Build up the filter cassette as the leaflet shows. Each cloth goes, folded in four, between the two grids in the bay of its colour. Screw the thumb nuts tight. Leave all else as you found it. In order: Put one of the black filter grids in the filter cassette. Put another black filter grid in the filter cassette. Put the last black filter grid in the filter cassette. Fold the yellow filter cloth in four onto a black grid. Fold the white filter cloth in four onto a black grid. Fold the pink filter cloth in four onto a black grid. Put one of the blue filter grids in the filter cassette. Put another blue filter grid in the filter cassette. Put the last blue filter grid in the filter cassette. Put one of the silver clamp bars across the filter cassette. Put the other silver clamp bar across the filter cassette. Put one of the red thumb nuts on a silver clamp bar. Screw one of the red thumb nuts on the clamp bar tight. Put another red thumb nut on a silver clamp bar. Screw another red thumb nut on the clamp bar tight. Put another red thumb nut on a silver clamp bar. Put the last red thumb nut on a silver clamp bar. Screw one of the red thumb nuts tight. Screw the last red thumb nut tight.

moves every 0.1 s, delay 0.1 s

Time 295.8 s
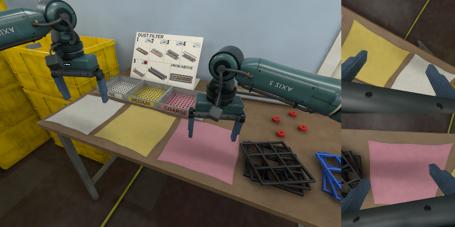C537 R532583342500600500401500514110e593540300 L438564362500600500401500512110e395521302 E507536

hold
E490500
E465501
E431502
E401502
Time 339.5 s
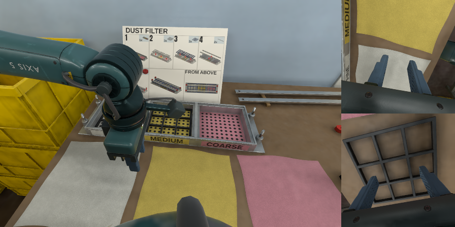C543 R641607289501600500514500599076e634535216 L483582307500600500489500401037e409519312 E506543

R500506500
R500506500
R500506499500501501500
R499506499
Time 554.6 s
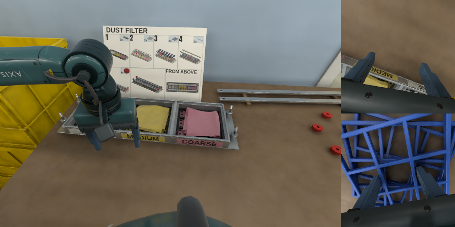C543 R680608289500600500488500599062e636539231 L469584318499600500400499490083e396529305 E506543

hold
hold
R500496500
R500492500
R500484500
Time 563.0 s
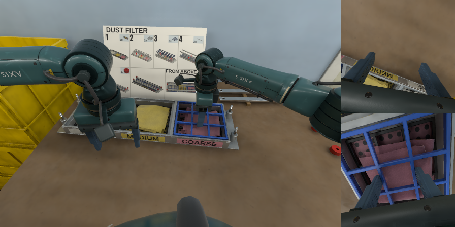C543 R530604362500600499513501599062e580549307 L469584318499600500400499490083e396529305 E506543

hold
hold
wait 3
R500495500
R500490500
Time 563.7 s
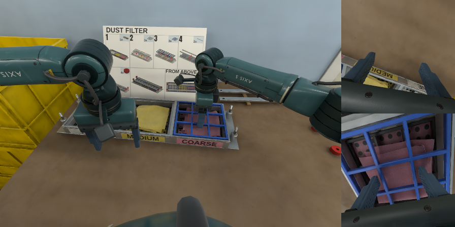C543 R529604362500600499513501599072e580549307 L469584318499600500400499490083e396529305 E506543

R500488500
R500489500
R500493500
R500497500
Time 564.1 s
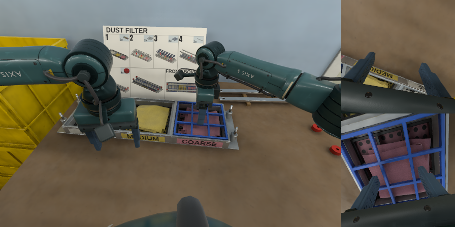C543 R529599362500600500513500599072e580547307 L469584318499600500400499490083e396529305 E506543

hold
hold
R500496500 L503500500
R500490500500500500505 L506500501500501500500
R500480500 L512501502500502500500
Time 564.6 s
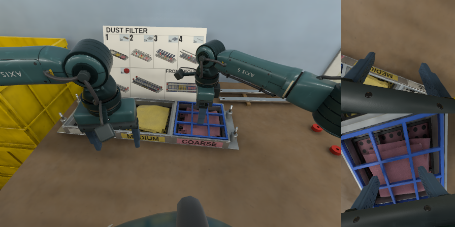C543 R529598362500600499513501599072e580546307 L470584318499600500400499491083e397529306 E506543

R500475500500499500500 L517501503500503500500
R502480499500495500500 L523501503500503499500
R506489497500490500500 L528502504500503499500
R512494492500486500500 L530502504500503500500
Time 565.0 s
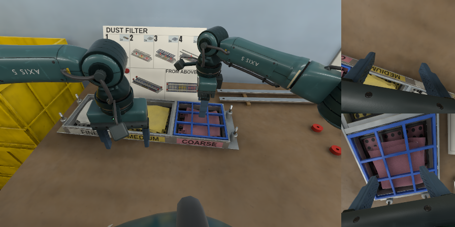C543 R530590362500600500509500600077e581542307 L478585319500600500400500494083e405529312 E506543

R518496487500483500503 L532502503500503500500
R525497482500482500500 L532502503
R529498479500482500500 L532502503500502499500
R532499478500483500500 L531502503
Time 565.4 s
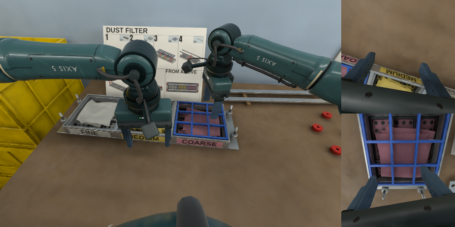C543 R538588355500600500484500599080e593542303 L491586321500600500400500498083e418529318 E506543

R534500477500483500500 L531502502500502500500e530496509
R535500477500483500500 L532502502500502500500e531496508
R534499478499483500503 L532502502500502500500
R533499479499483500500 L532502502500502500500
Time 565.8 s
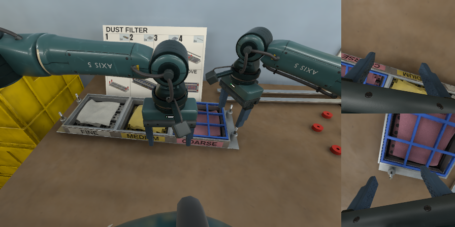C543 R551587347500600501463499593080e605542296 L503586321500600500400500501083e428528321 E506543

R533500480500484500500 L531502502
R535500480500485500500 L532502502500502499500
R535501479499485500500 L532502501500502499500
R536501479499485500500 L532503501501502500500
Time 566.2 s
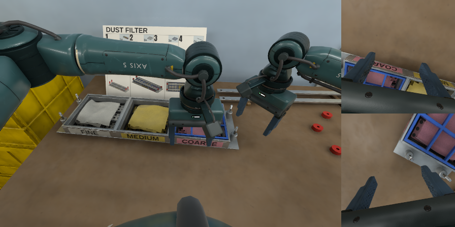C543 R567587337500600501440499580083e619542281 L518587322500600499400500504083e445529323 E506543

R538501479500485499500 L532503501501502500500
R540501479500485499500 L532503501
R540502478500485500500 L532502501500502499500
R541502478499485500500 L532502500
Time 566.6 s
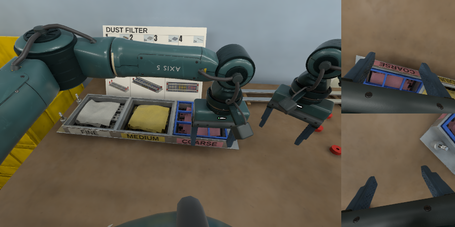C543 R583588328500600501424500564083e629542266 L532589322499600500400499506083e458530321 E506543

R542502477499485500500 L532502499500502500500
R543503478500485500500 L531503499500502500500
R542503478500486500500 L530503499500502499500
R537503481500487499500 L525502499
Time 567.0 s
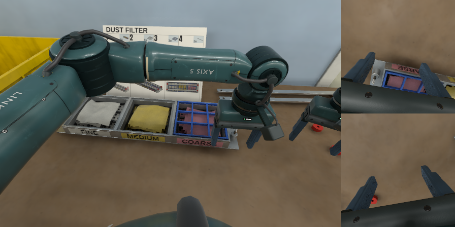C543 R600589318499600501411499546083e634541249 L545590322499600500400499509083e472532318 E506543

R530502485500490499500 L520502499500501500500
R521501490500493499500 L514501499501501500500
R513501493499496500500 L509501500
R506500497 L504500500
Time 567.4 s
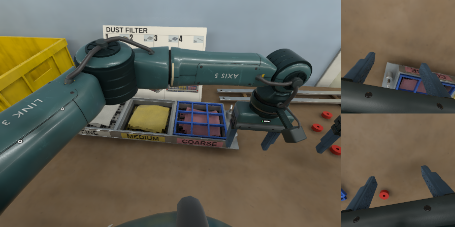C543 R611590312500600501406500534083e636540241 L553590322500600500401500511083e478532315 E506543

R502500499
hold
hold
hold
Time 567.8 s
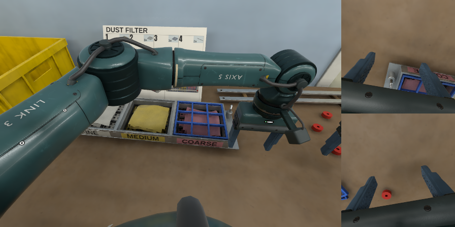C543 R612590311500600500406500534083e636540241 L553590322500600500401500511083e478532315 E506543

B500499500
B499496500
B499493500
B499490500
B498488500
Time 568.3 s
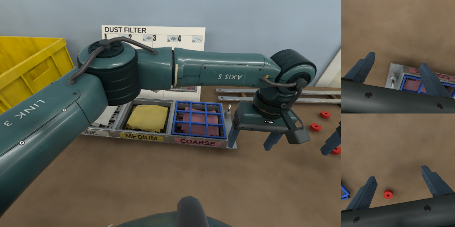C543 R612590311500600500406500534083e636540241 L553590322500600500401500511083e478532315 E506543

B498486500
B497483500
B497480500
B497477500
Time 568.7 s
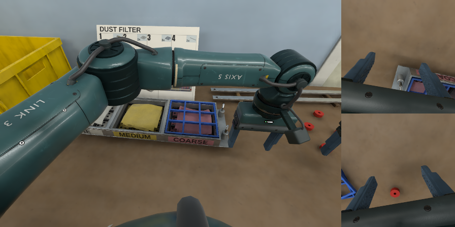C543 R612590311500600500406500534083e636540241 L553590322500600500401500511083e479532315 E506543

B497475500
B496474500
B496472500
L500500500 B495469500
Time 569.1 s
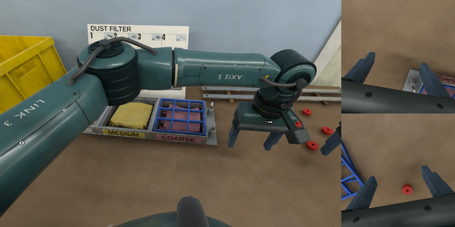C543 R612590311500600500406500534083e636540241 L553590322500600500401500511083e479532315 E506543

B495467500
B495466500
B495465499
B495463499
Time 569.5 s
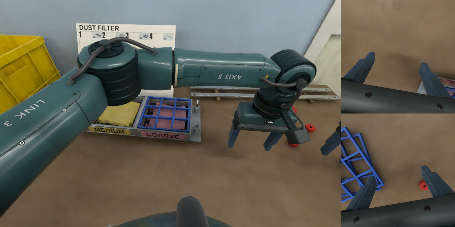C543 R612590311500600500406500534083e636540241 L553590322500600500401500511083e479532315 E506543

B494462500
B494461500
B494460500
B494459500
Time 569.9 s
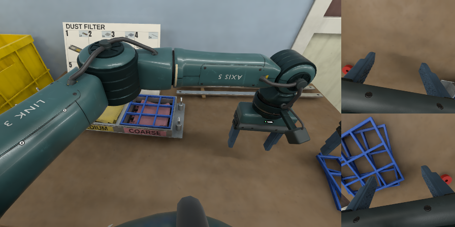C543 R612590311500600500406500534083e634540241 L553590322500600500401500511083e476532316 E506543

B494458500
B494458500
B494459500
B494459500
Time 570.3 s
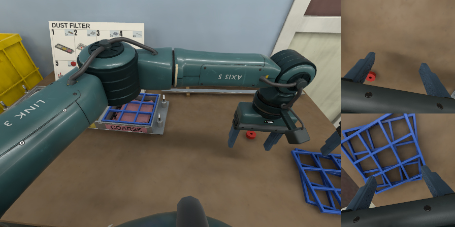C543 R612590311500600500406500534083e634540241 L553590322500600500401500511083e476532316 E506543

B494459500
B494459500
B494460500
B494461500
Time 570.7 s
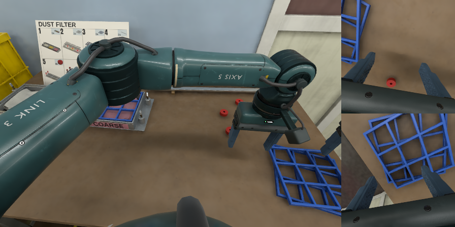C543 R612590311500600500406500534083e636540241 L553590322500600500401500511083e478532315 E506543

B495462500
B495464499
B495465499
B495466500
